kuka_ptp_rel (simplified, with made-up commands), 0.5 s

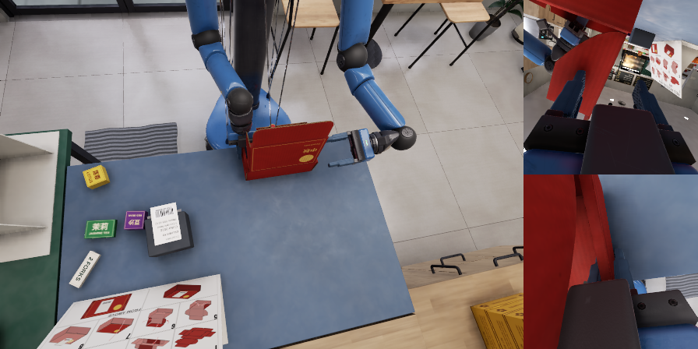R joints -12 -4 111 -4 -87 13, 481 -143 25, 36 1 -93, -1 -100 -2, 13. L joints 13 26 70 77 -106 99, 572 113 168, -3 -97 -24, 99 -1 -11, 70. Torso joints 692. Base. Camera 821 -233 843, -29 17 -94, 19 98 11

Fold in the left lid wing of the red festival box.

R: PTP_REL {A1 -0.13, A2 -0.08, A3 0.18, A4 -0.09, A5 -0.08, A6 0.11}
R: GRIP(3.8)
L: PTP_REL {A1 -5.59, A2 0.07, A3 -0.13, A4 -0.43, A5 5.40, A6 1.11}
L: GRIP(10.3)
